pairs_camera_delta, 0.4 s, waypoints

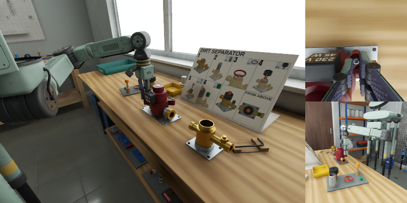R -30 -28 718, 7 89 45, -54 -34 76, 9. Base. Camera 390, -7 -89 -45

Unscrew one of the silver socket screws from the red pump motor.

position x=-4 y=-1 z=+3 rotation rx=-3.2 ry=-39.0 rz=-19.7 grip=-2 | base forward=+0 left=+0 turn_left=+0.0
